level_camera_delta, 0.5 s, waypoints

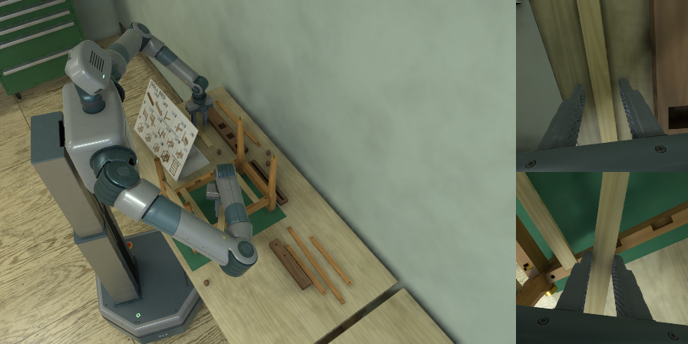R -119 1522 927, -9 99 -5, 100 9 -4, 27. L -270 1644 1523, -8 100 -6, 83 10 55, 46. Base. Camera 2448, 1 80 60, 100 -2 0

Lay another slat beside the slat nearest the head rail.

R454499589500438507490 L500500500 B500500500
